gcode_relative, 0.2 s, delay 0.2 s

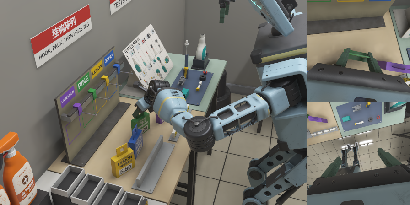R 357 -243 445, 0 0 -100, 0 -100 0, 110. L 632 194 118, 53 -22 -82, -37 -93 1, 51. Base. Camera 127 1355 997, 29 -78 -55, -94 -34 -2

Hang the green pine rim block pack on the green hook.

T2 G91 G1 X12.9 Y21.4 Z35.2 A0.5 B0.1 C5.3 S49.4
